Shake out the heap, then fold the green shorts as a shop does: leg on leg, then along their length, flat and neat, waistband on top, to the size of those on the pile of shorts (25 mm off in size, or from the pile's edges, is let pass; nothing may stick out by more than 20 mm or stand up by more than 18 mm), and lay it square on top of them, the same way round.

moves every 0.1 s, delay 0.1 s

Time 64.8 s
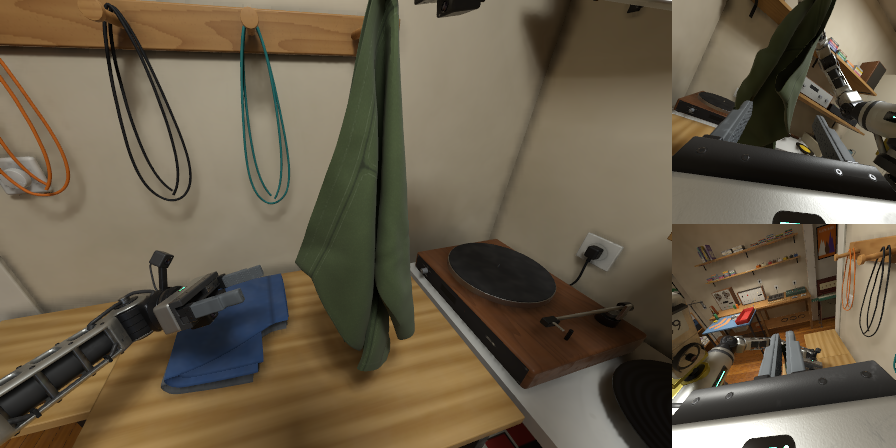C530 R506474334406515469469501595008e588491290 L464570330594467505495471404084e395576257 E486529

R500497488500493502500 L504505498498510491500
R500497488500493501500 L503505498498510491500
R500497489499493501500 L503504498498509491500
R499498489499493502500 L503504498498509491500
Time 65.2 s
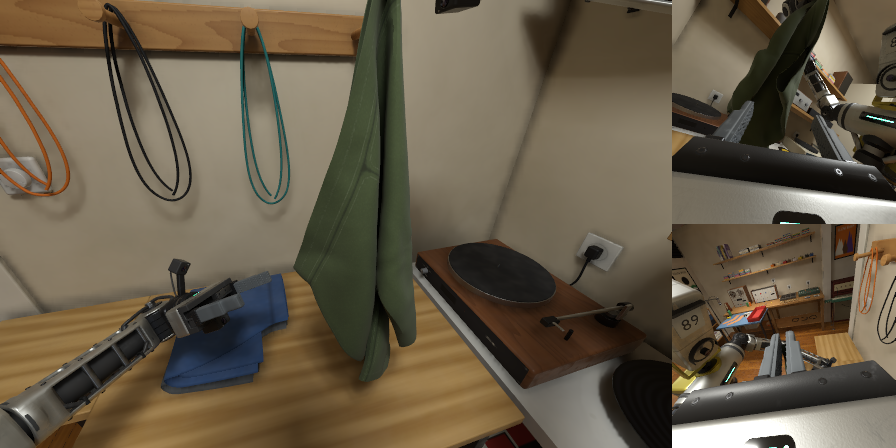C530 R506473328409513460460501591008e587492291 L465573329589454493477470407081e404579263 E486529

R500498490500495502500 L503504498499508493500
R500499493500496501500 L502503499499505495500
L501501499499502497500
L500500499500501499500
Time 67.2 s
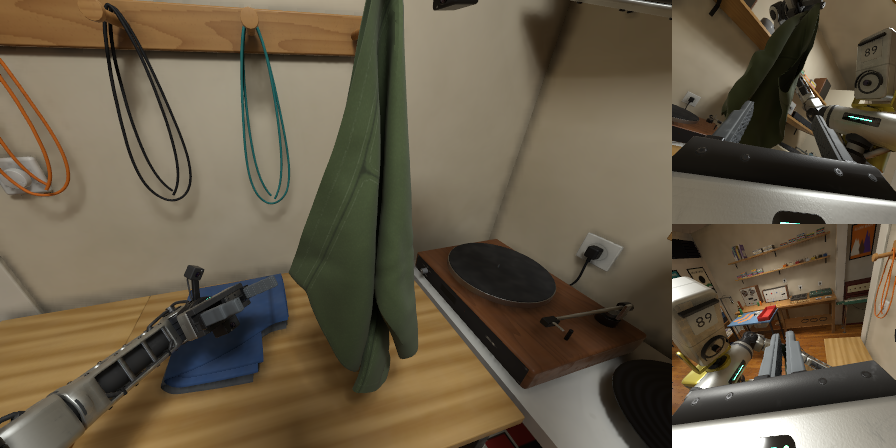C530 R506472325412511453453500588008e587492292 L466574328583446485465471411081e413581268 E486529

hold
hold
hold
hold
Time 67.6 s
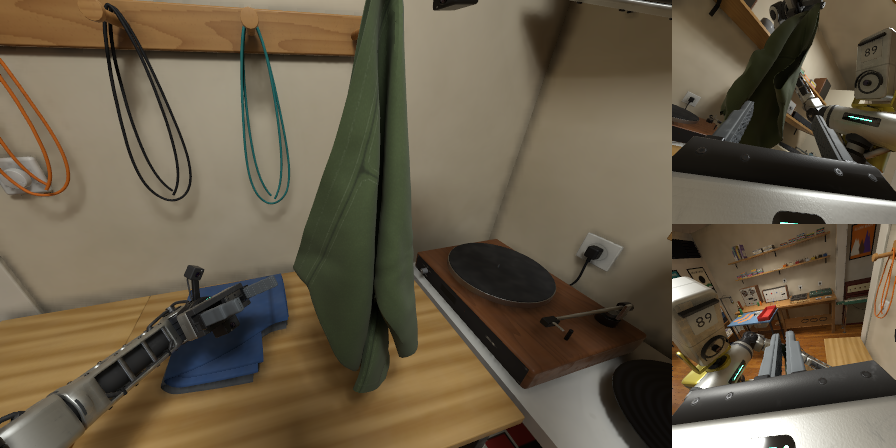C530 R506472325412511453453500588008e587492292 L466574328583446485465471411081e413581268 E486529

hold
hold
hold
hold
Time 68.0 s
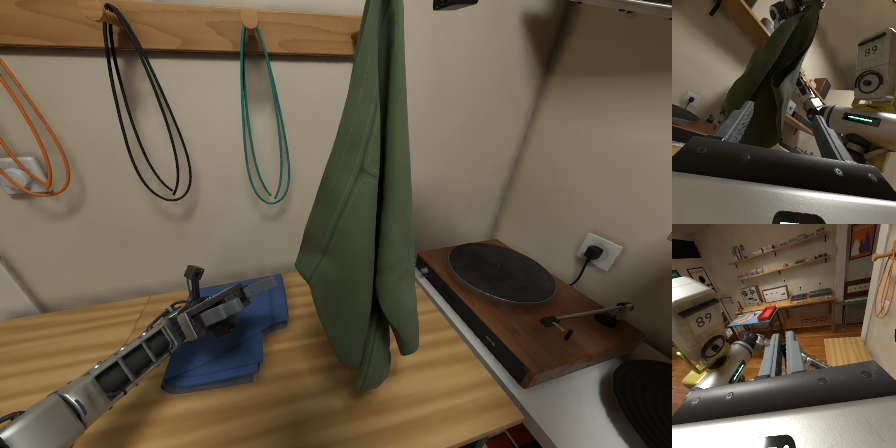C530 R506472325412511453453500588008e587492292 L466574328583446485465471411081e413581268 E486529

hold
hold
hold
hold
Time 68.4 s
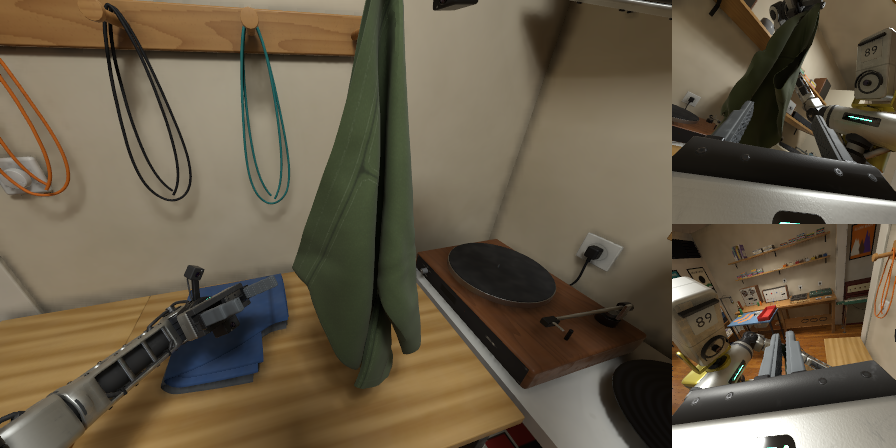C530 R506472325412511453453500588008e587492292 L466574328583446485465471411081e413581268 E486529

hold
hold
hold
hold
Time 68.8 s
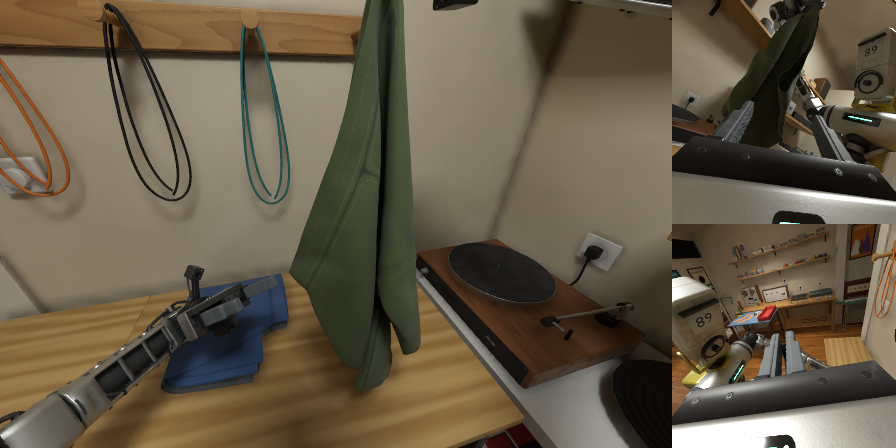C530 R506472325412511453453500588008e587492292 L466574328583446485465471411081e413581268 E486529

hold
hold
hold
hold
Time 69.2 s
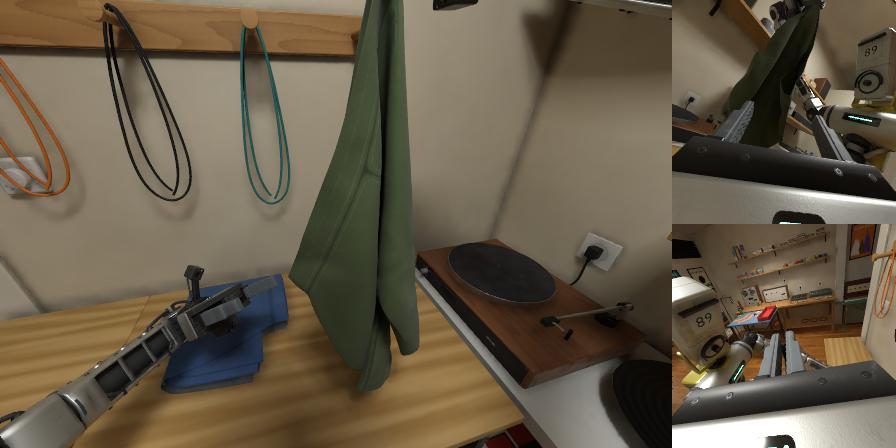C530 R506472325412511453453500588008e587492292 L466574328583446485465471411081e413581268 E486529

hold
hold
hold
hold
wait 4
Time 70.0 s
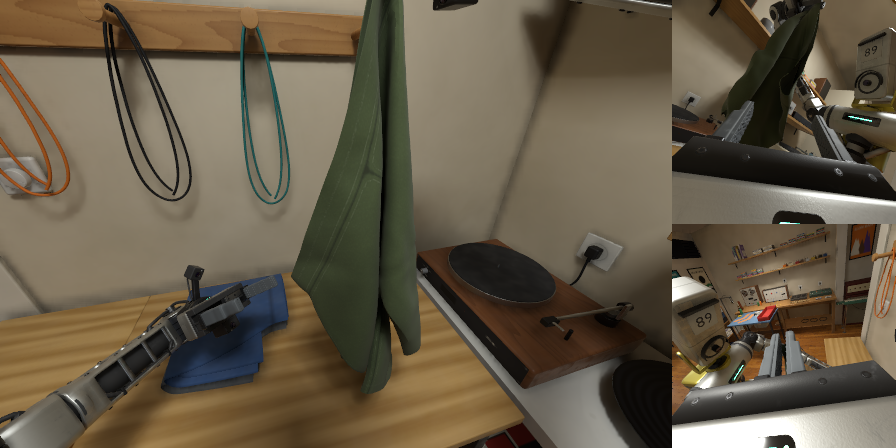C530 R506472325412511453453500588008e587492292 L466574328583446485465471411081e413581268 E486529

hold
hold
hold
hold
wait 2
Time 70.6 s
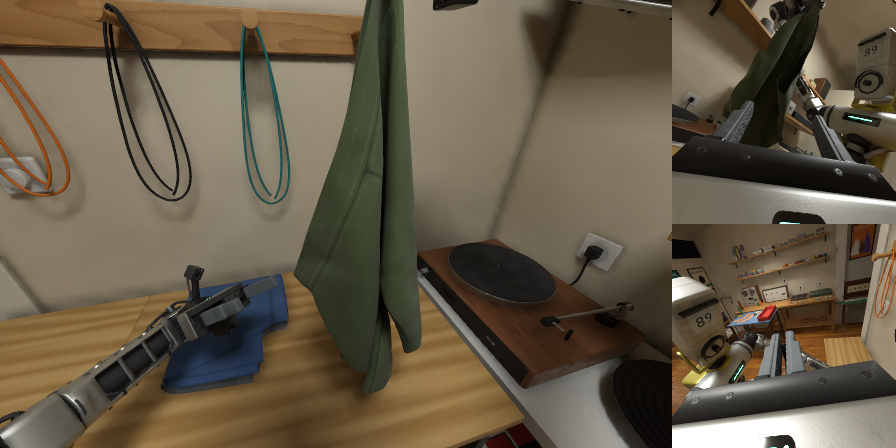C530 R506472325412511453453500588008e587492292 L466574328583446485465471411081e413581268 E486529

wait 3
L506496499500500500496
L513492498500500500492
L521488496
L526485495500500500495
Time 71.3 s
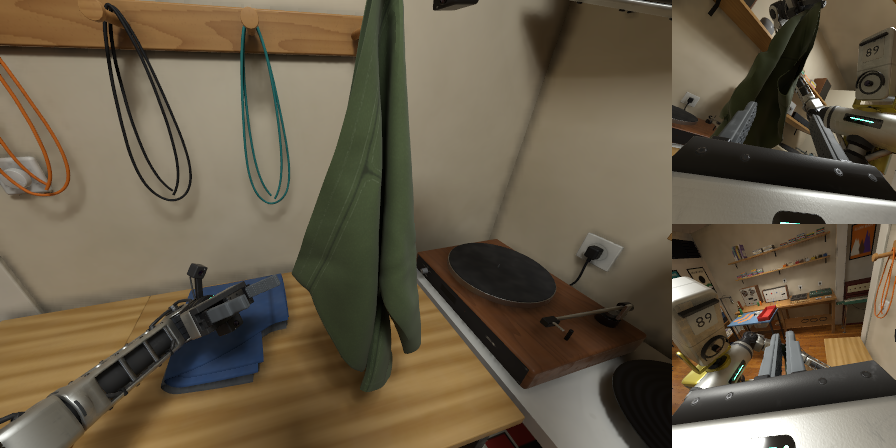C530 R506472325412511453453500588008e587492292 L469572328583446485465471411073e412581268 E486529

L528483495
L528482495500500500496e499499500
L528483495e500499501
L527483495e502500501
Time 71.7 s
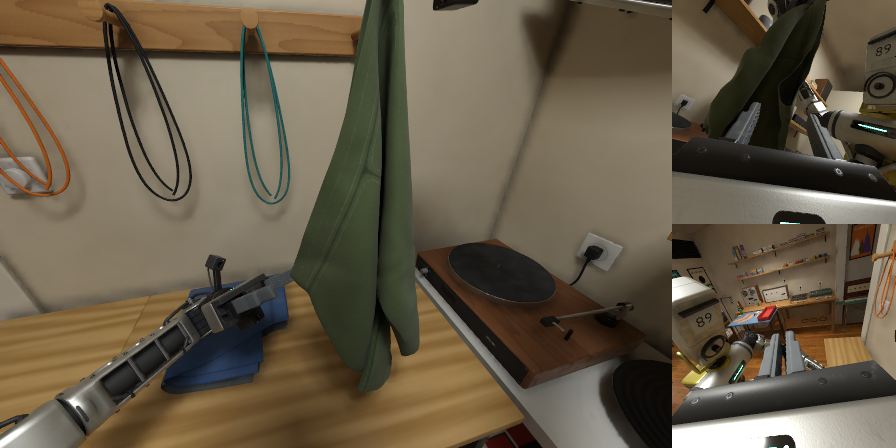C530 R506472325412511453453500588008e587492292 L481565326583446485465471411064e412582267 E486529

L523487496e503500501
L516490497
L508495498
L503498499500500500497
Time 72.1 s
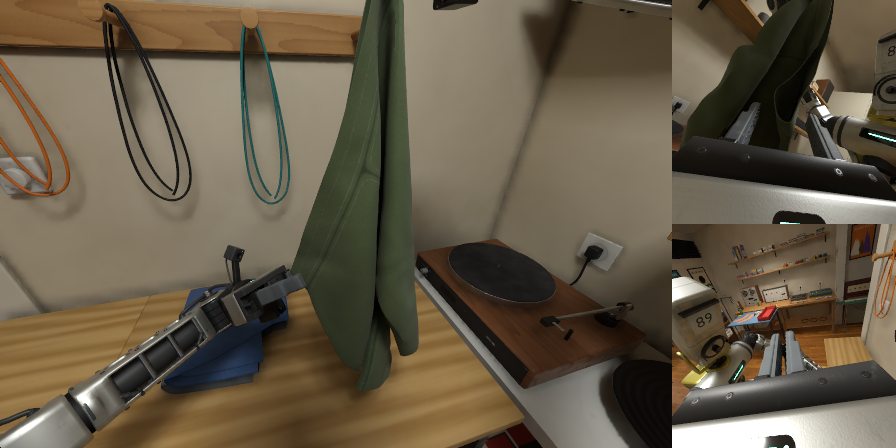C530 R506472325412511453453500588008e587492292 L491559324583446485465471411064e413581268 E486529

L500500500
L500500500500500500480
hold
L500500500500500500480
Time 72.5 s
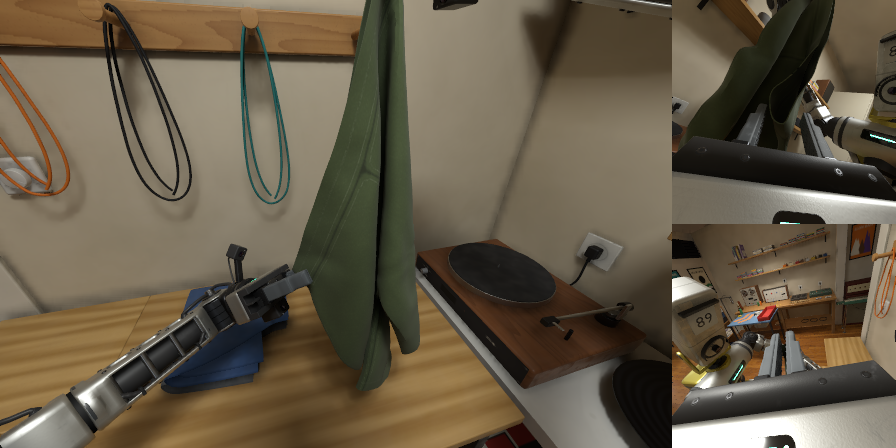C530 R506472325412511453453500588008e587492292 L491559324583446485465471411041e413581268 E486529

hold
L500500500500500500490
L500500500500500500490
L500500500500500500494
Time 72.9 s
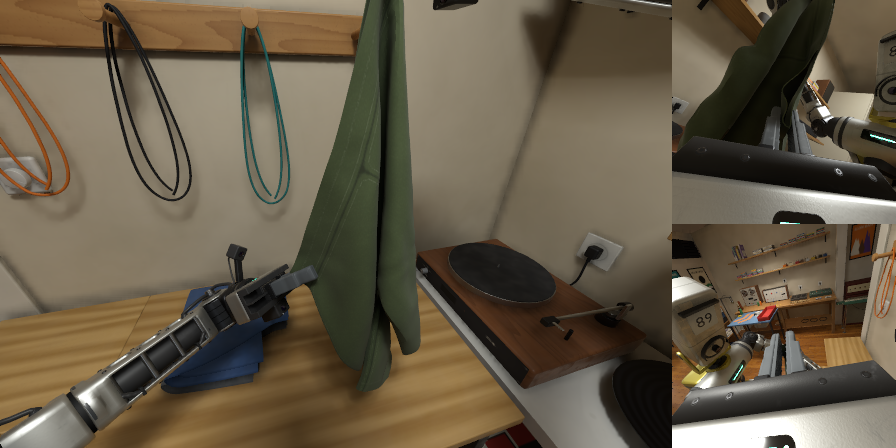C530 R506472325412511453453500588008e587492292 L491559324583446485465471411011e413581268 E486529

L500500499500500500494
hold
hold
hold
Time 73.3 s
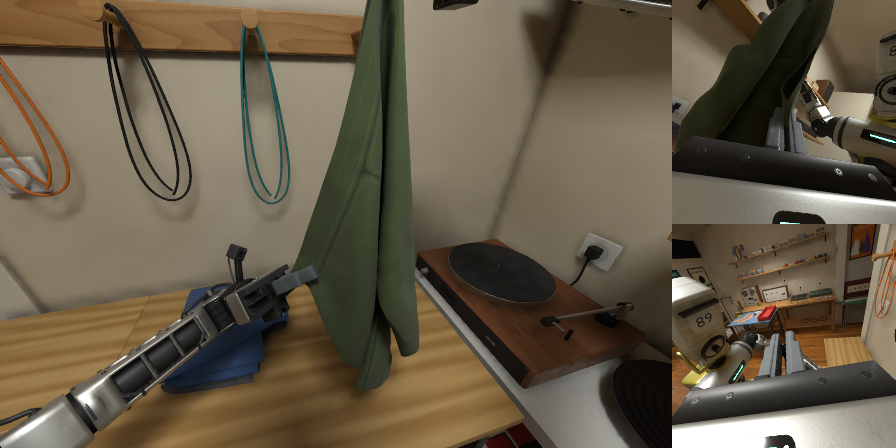C530 R506472325412511453453500588008e587492292 L491559324583446485465471411004e413581268 E486529

hold
hold
hold
hold
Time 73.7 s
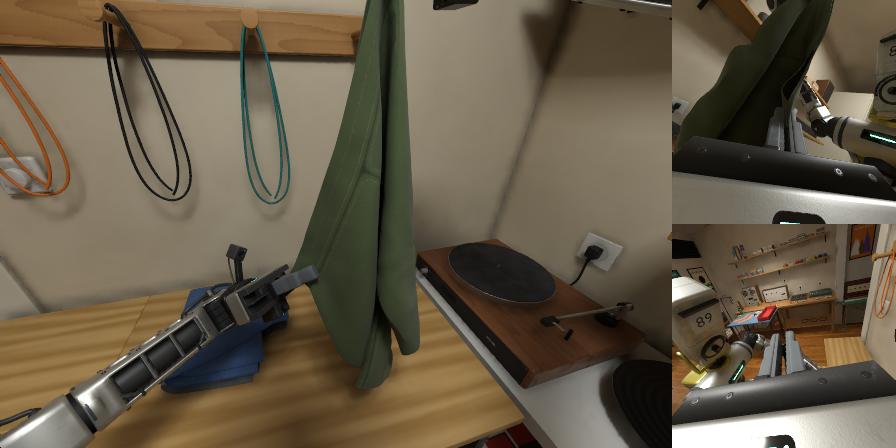C530 R506472325412511453453500588008e587492292 L491559324583446485465471411004e413581268 E486529

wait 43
R504500502500501499500 L495496500501499503500
R509500504501502498500 L489492499501497507500
R513500506502504496500 L485489498502495511500
R514501507502504494500 L482487497502495514500
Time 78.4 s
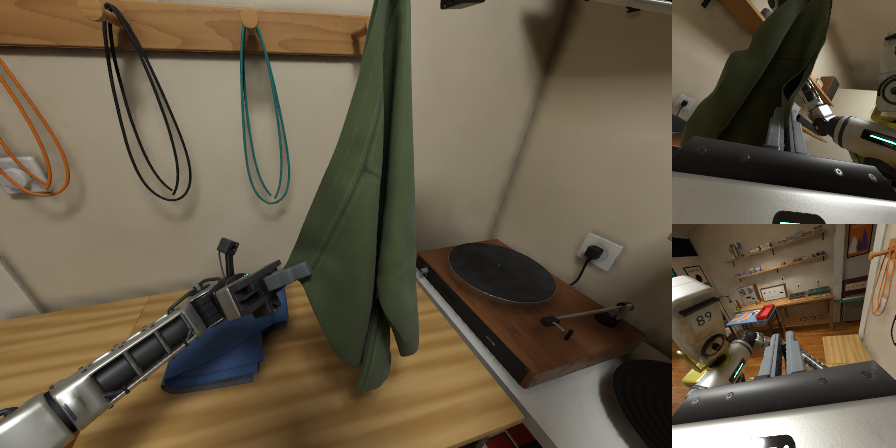C530 R509472326412513455455500589008e587492291 L488557323587452487470470410004e409580267 E486529

R516501507502504494500 L480484497503495515500
R518503508502505494500 L479483497503495515500
R519505508502505494500 L478481497503494515500
R519506508501504494500 L478479496503494515500
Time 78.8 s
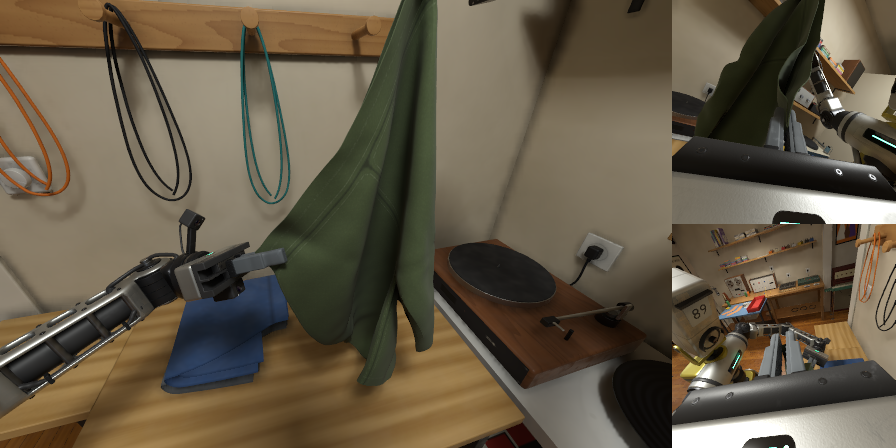C530 R516474329410522462461502592008e589491289 L480550322596473493484469406004e395570263 E486529

R519508508501504494500 L478477496503495515500
R519510509502505494500 L478475496503495515500
R518511509502505494500 L479473497503495515500
R517513508502504494500 L480472497503495515500e483462487
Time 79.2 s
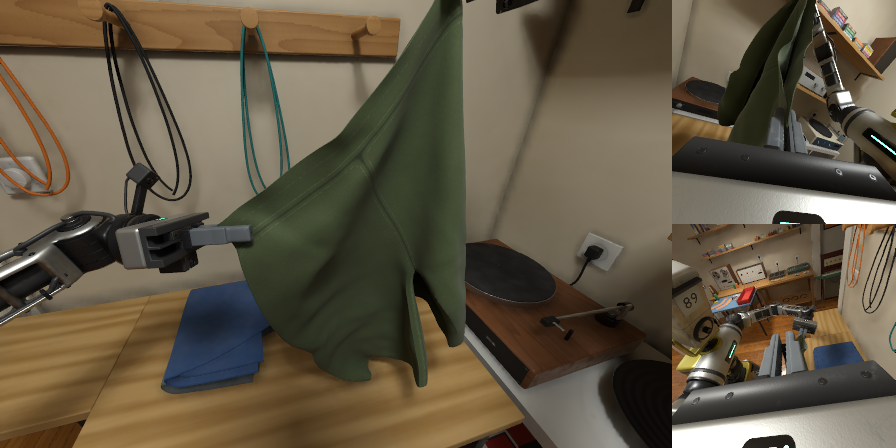C530 R524478333410531469468503595008e591491288 L470540321600495500499471404004e384556258 E486529

R516514507502504494500 L481471497503494516500
R515516507502505494500 L482470497503494516500
R513516507502505494500 L484470497503495515500
R511516507502504494500 L485469498503495515500
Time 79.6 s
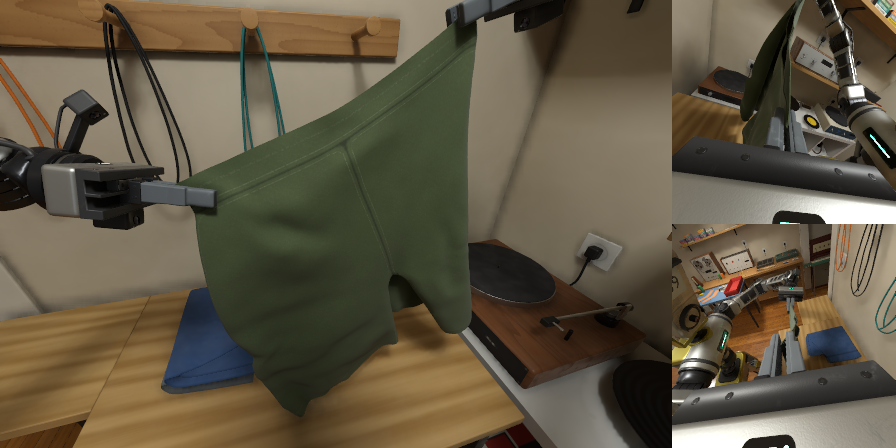C530 R531484336411540476475503597008e593492286 L462527319598519509513477404004e378540253 E486529

R510516507502504494500 L487469499503494515500
R509516506502505494500 L488469500503494515500
R507516505502505494500 L491470500503495515500
R505515505502504494500 L492470500503495515500
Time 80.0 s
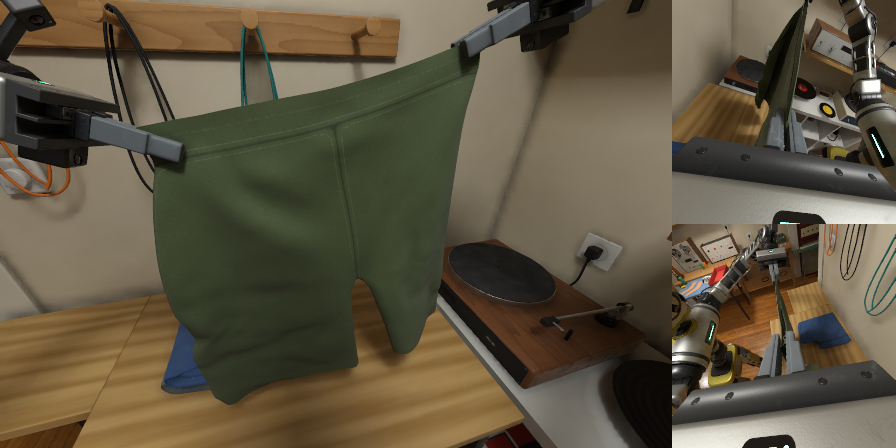C530 R535491339414548483481502598008e596493284 L457514319590539518526486404004e378527252 E486529

R504514505502504494500 L493472500503494516500
R503512504502504494500 L494474500503494515500
R503509503502504495500 L495478500502495512500
R502507503501503496500 L496483500501497509500
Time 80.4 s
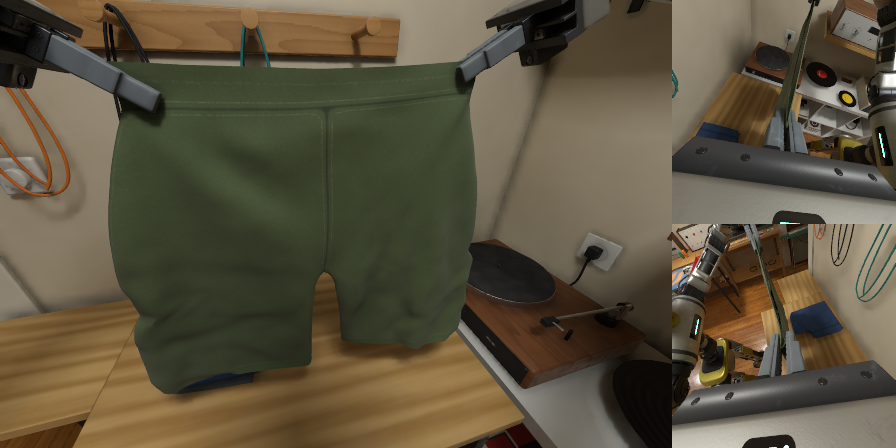C530 R536497341417555489487500599008e598493282 L455502319577557527535497406004e382514253 E486529

R502504502 L497491501501498505500
hold
L498500500
hold
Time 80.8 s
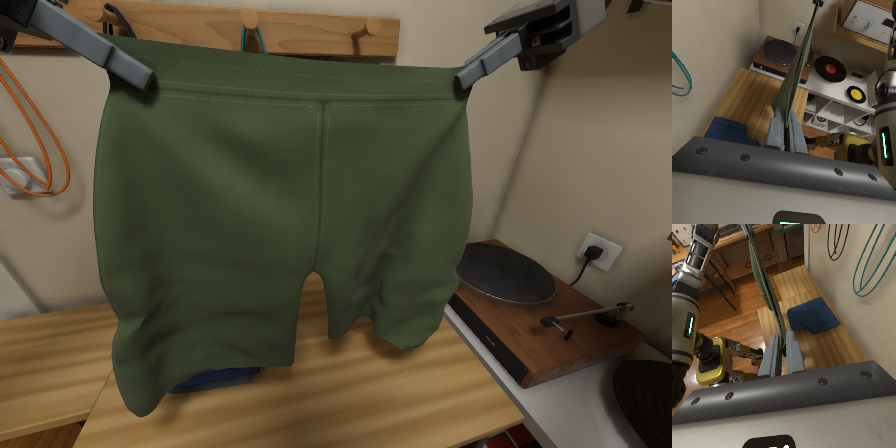C530 R536499341418557491489500599008e598493281 L454499320573562530538500407004e385509254 E486529

hold
hold
hold
hold
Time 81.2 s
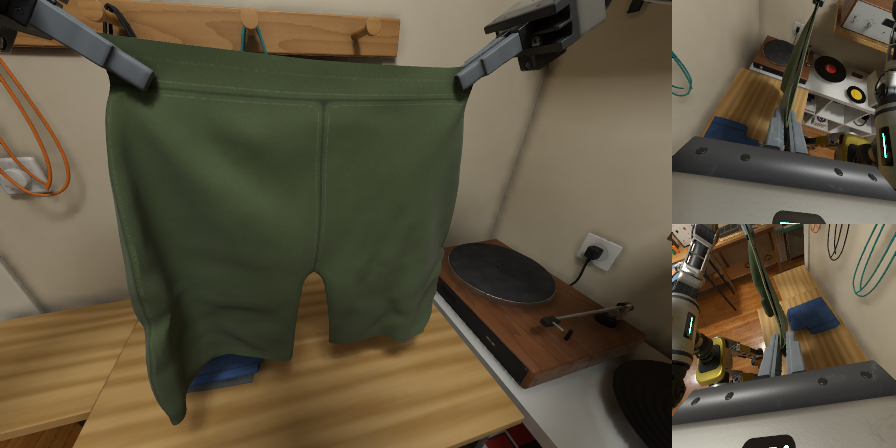C530 R536499341418557491489500599008e598493281 L454499320573562530538500407004e385509254 E486529

hold
hold
hold
hold
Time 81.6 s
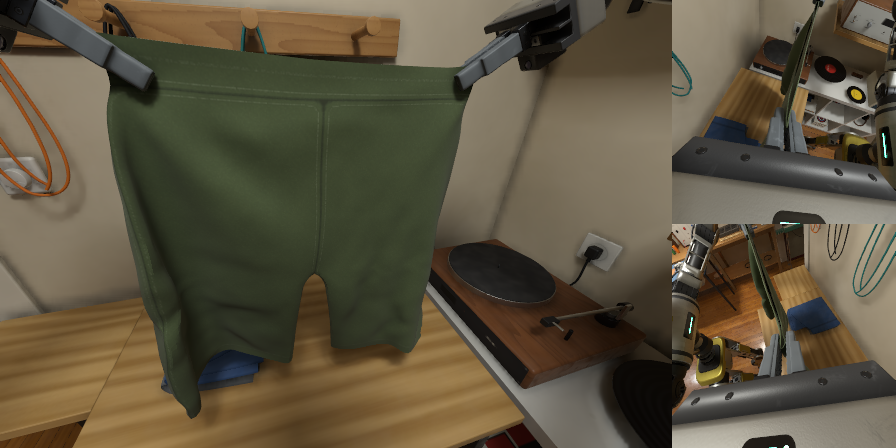C530 R536499341418557491489500599008e598493281 L454499320573562530538500407004e385509254 E486529

hold
hold
hold
hold
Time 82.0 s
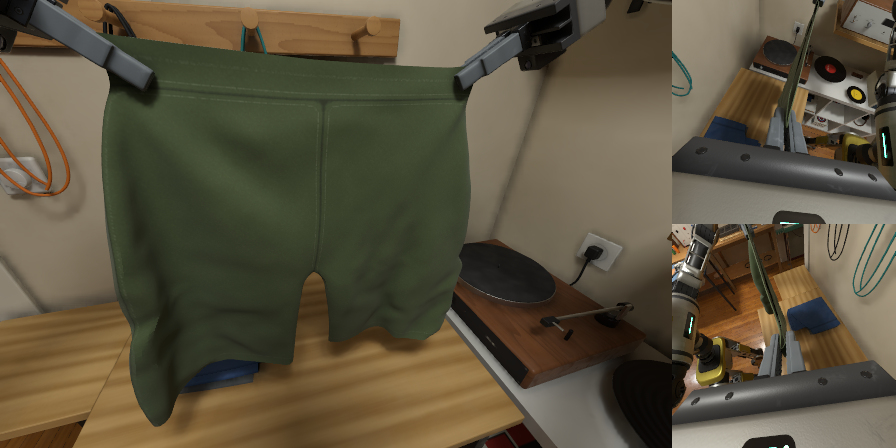C530 R536499341418557491489500599008e598493281 L454499320573562530538500407004e385509254 E486529

hold
hold
hold
hold
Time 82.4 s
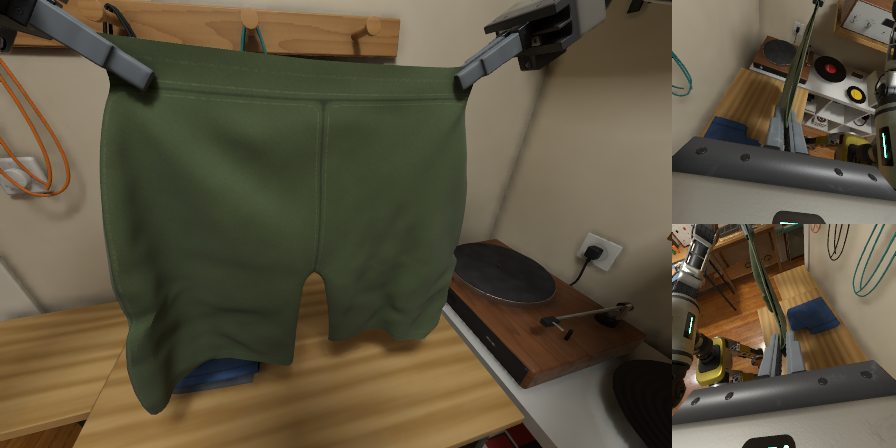C530 R536499341418557491489500599008e598493281 L454499320573562530538500407004e385509254 E486529

hold
hold
hold
hold
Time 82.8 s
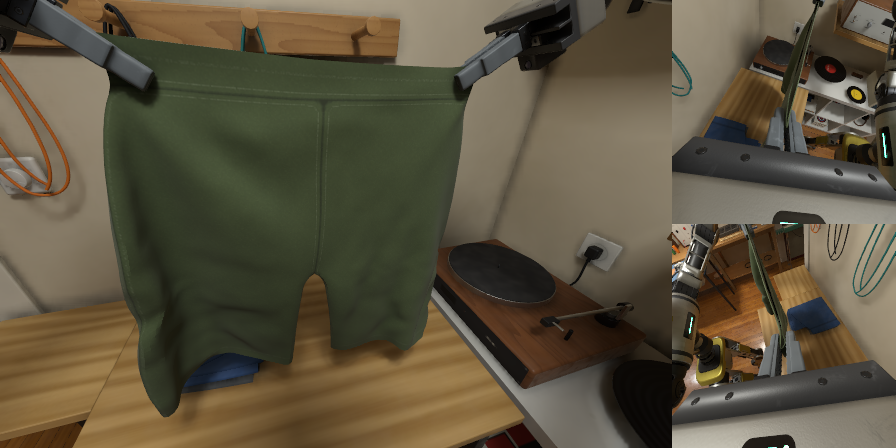C530 R536499341418557491489500599008e598493281 L454499320573562530538500407004e385509254 E486529

hold
hold
hold
hold
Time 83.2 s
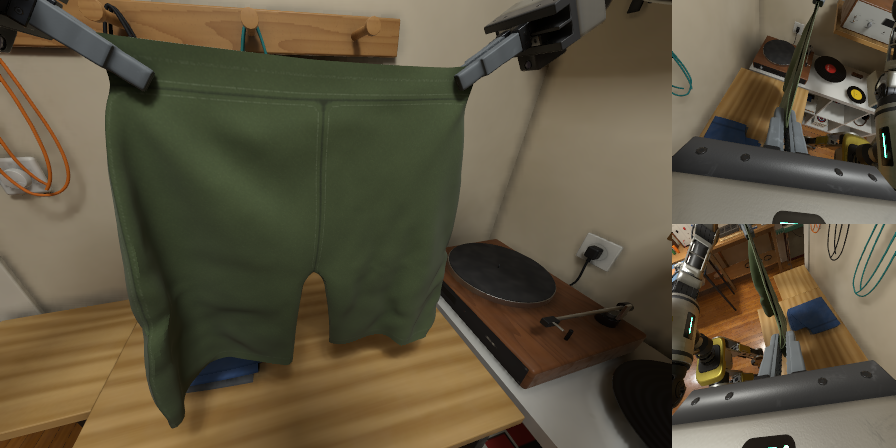C530 R536499341418557491489500599008e598493281 L454499320573562530538500407004e385509254 E486529

hold
hold
hold
hold
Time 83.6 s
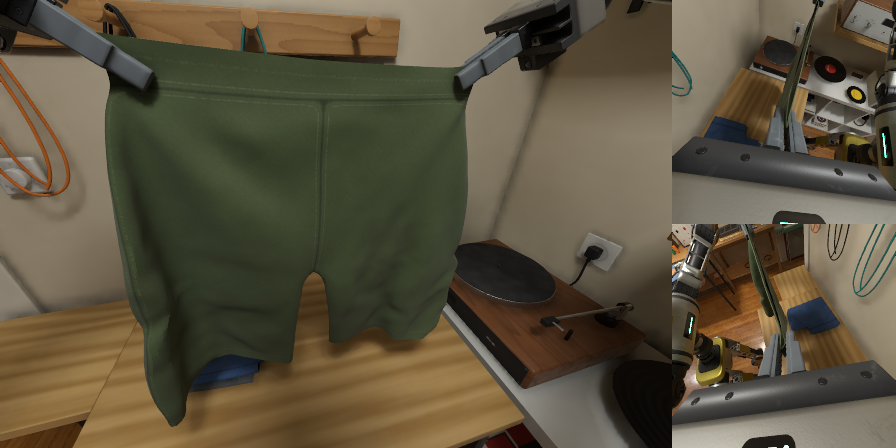C530 R536499341418557491489500599008e598493281 L454499320573562530538500407004e385509254 E486529

hold
hold
hold
hold
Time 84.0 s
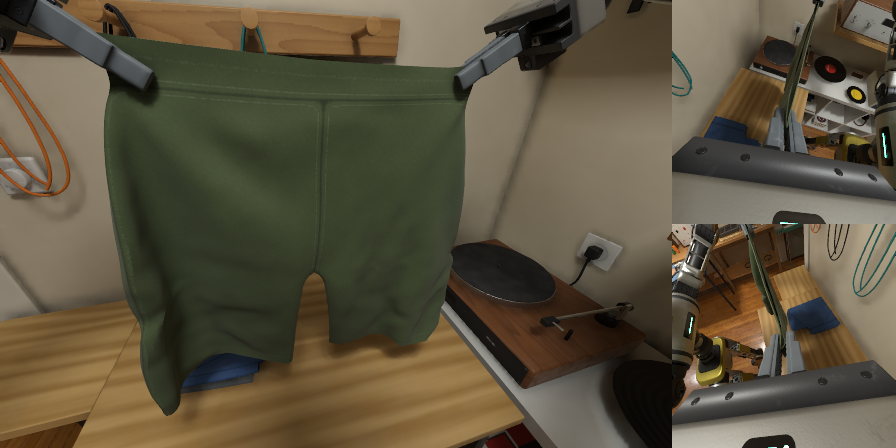C530 R536499341418557491489500599008e598493281 L454499320573562530538500407004e385509254 E486529

hold
hold
hold
hold
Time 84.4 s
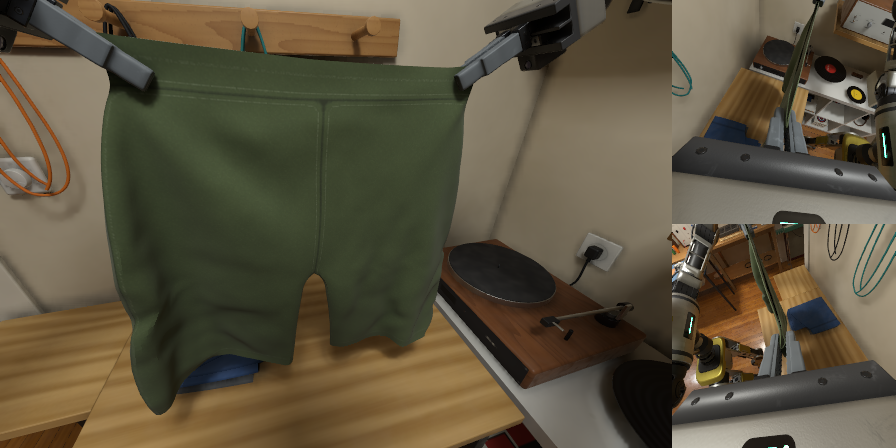C530 R536499341418557491489500599008e598493281 L454499320573562530538500407004e385509254 E486529

hold
hold
hold
hold
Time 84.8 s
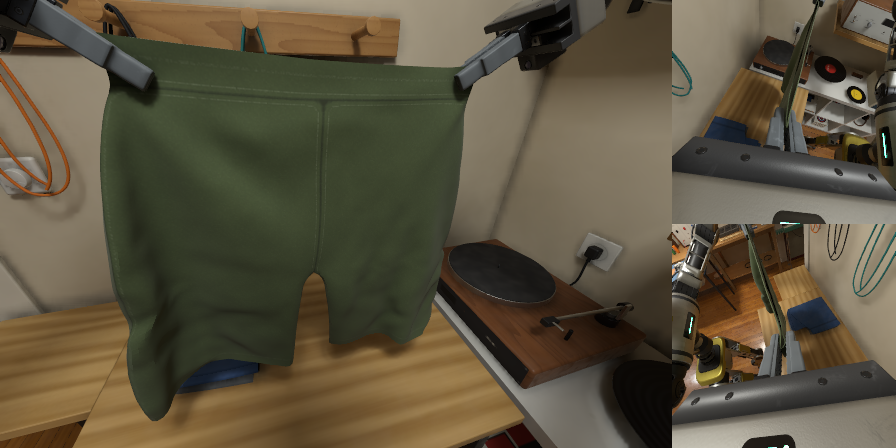C530 R536499341418557491489500599008e598493281 L454499320573562530538500407004e385509254 E486529

hold
hold
hold
hold
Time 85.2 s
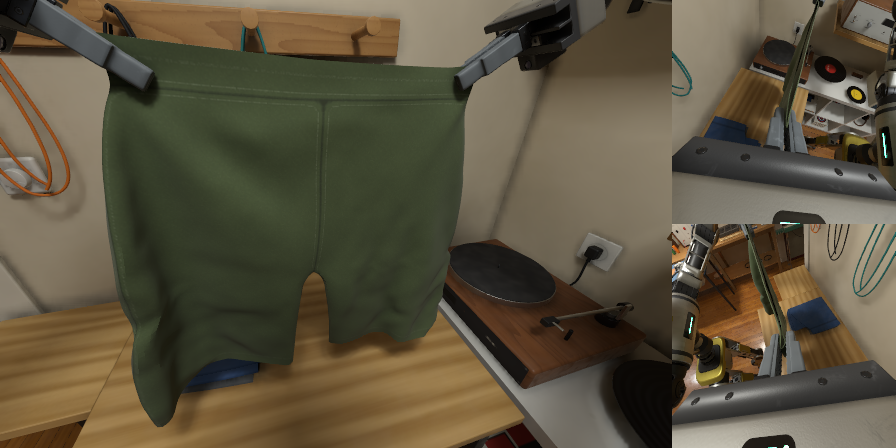C530 R536499341418557491489500599008e598493281 L454499320573562530538500407004e385509254 E486529

hold
hold
hold
hold
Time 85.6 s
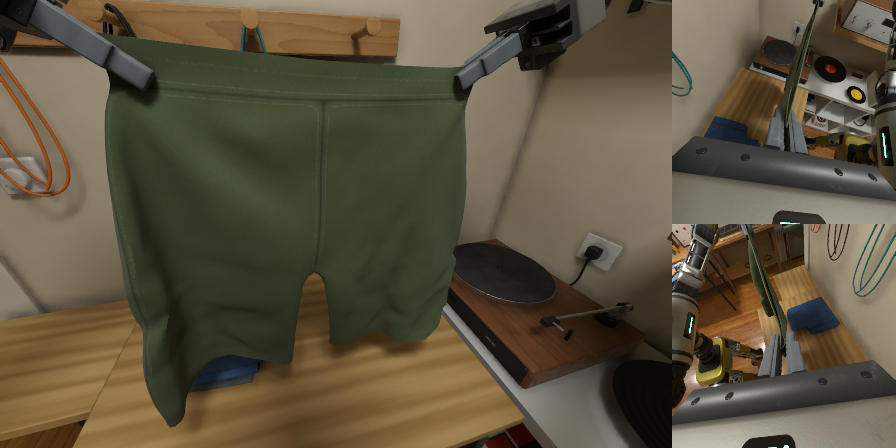C530 R536499341418557491489500599008e598493281 L454499320573562530538500407004e385509254 E486529

hold
hold
hold
hold
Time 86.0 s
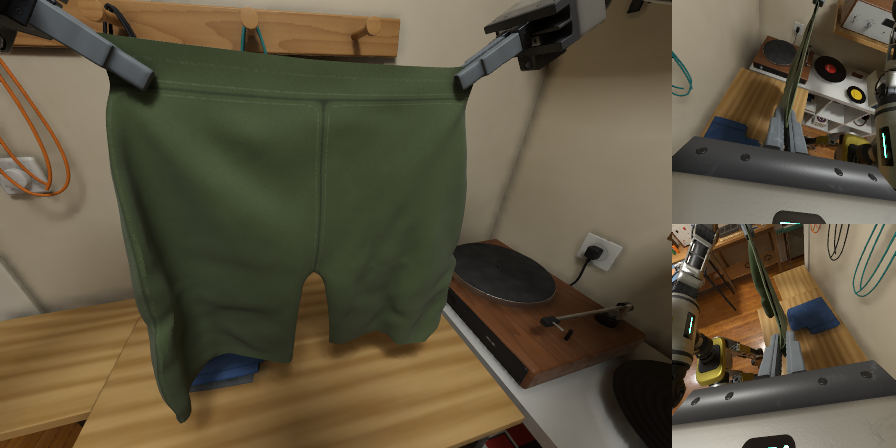C530 R536499341418557491489500599008e598493281 L454499320573562530538500407004e385509254 E486529

hold
hold
R500499500 L500500500
R499499500 L501500500
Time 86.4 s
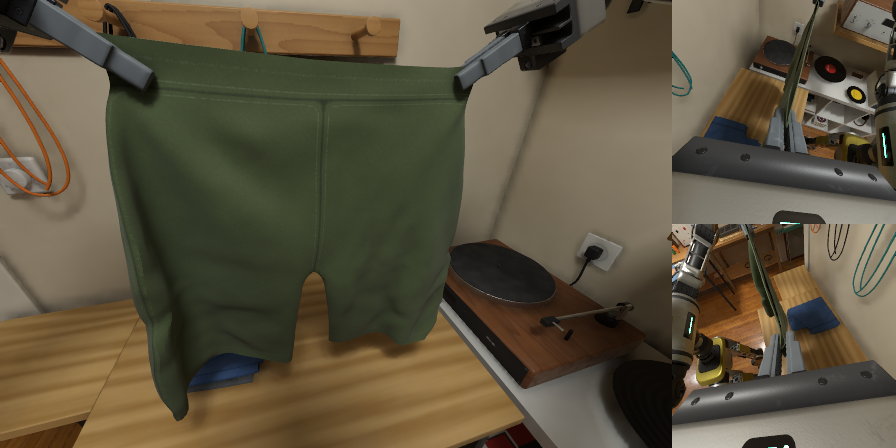C530 R536499341418557491489500599008e598493281 L454499320573562530538500407004e385509254 E486529

R499496501 L501496501
R499492502 L500493502e504494501
R499490502 L499491503e504493500
R499490503 L499491503
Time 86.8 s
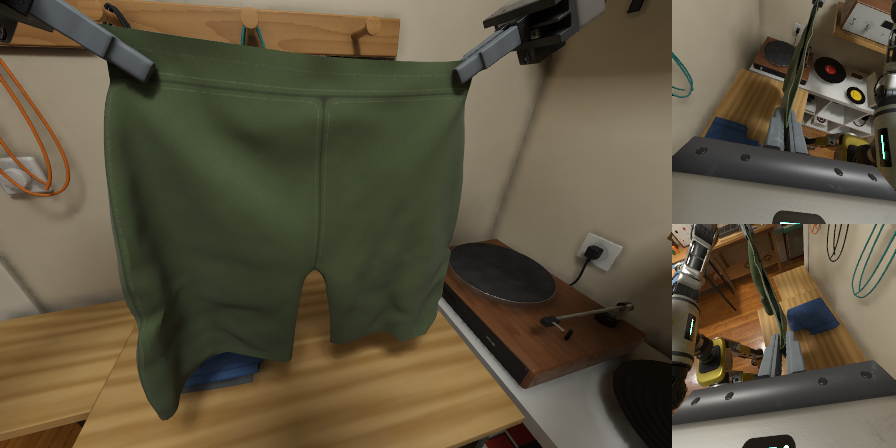C530 R535497342419557491489500599008e597492282 L454497320573562530538500407004e386507254 E486529

R500491503 L499491503
R500491503 L499491503
R499491503 L499491502
R499491503 L499491502
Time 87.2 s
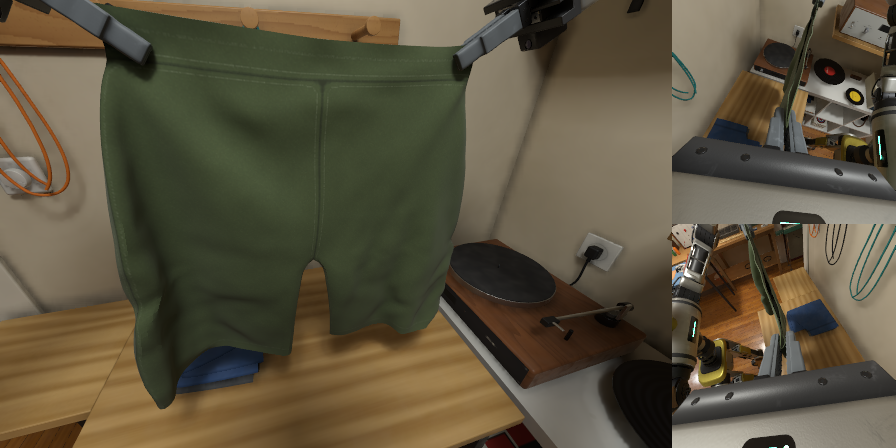C530 R535493343418557491489500599008e594490283 L454493322573562530538500407004e388505255 E486529

R500491503 L499491503
R500491503 L499490503
R499491503 L499490503
R499490503 L499491503
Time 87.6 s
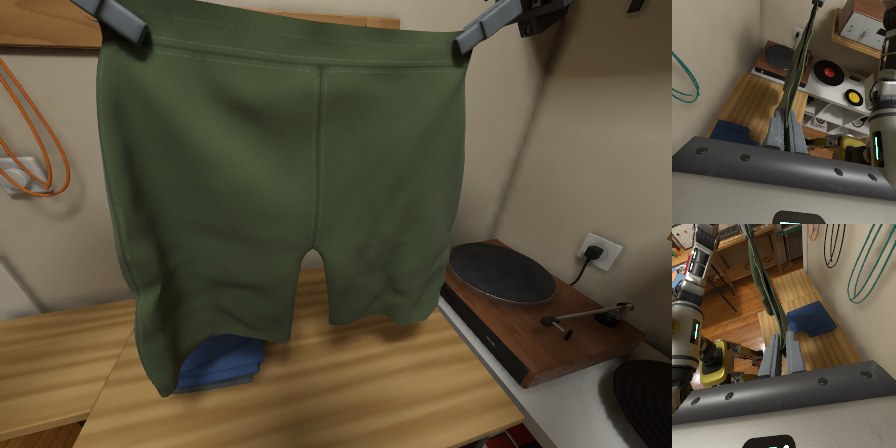C530 R535489345419557491489500599008e590489285 L454489323573562530538500407004e391503257 E486529

R499490502 L499491503
R500491503 L499491502
R500491503 L499490502
R499491503 L498491503
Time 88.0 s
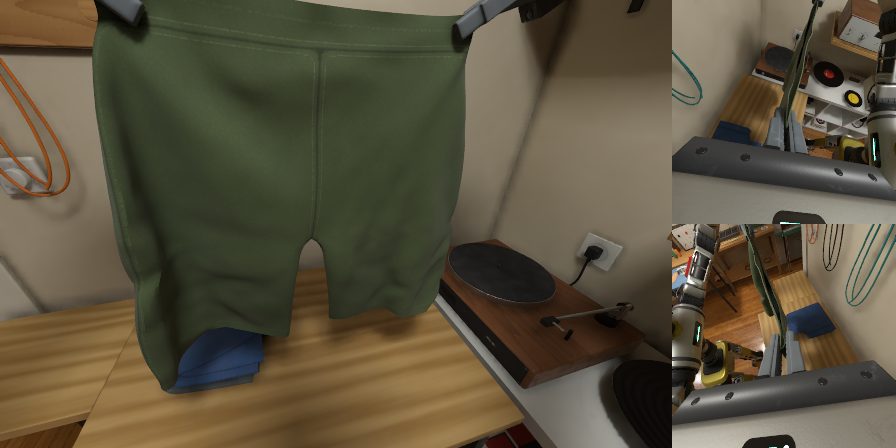C530 R534485346419557491489500599008e586488287 L453485324573562530538500407004e393500258 E486529

R499491503 L499491503
R500491503 L499490503
R499491503 L499490503
R497490501501499499500e487503510 L498491503
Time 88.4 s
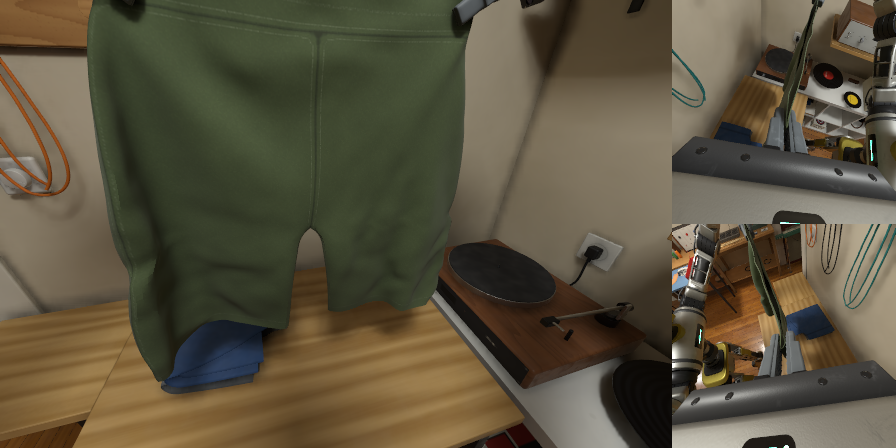C530 R534481347419557491489500599008e581487290 L453481326573562530538500407004e397498260 E486529

R496490501e489508514 L498491503
R501492503500501500500e491511515 L499492502
R503496503e494508510 L500495502
R502501501e501505503 L501500500
